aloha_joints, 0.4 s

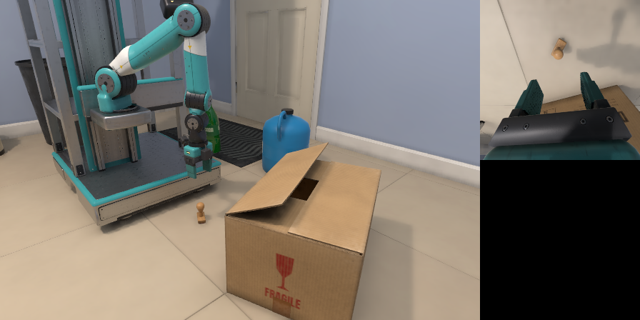R joints -35 52 136 0 -7 25, 471 67 209, 0 0 -100, -18 98 0, 65. Torso joints 121. Camera 1333 -479 674, -70 60 -39, 65 76 0
[-0.607, 0.903, 2.367, 0.001, -0.125, 0.431, 0.69, 0.121]

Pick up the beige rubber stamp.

[-0.608, 0.888, 2.374, 0.002, -0.116, 0.432, 0.69, 0.078]
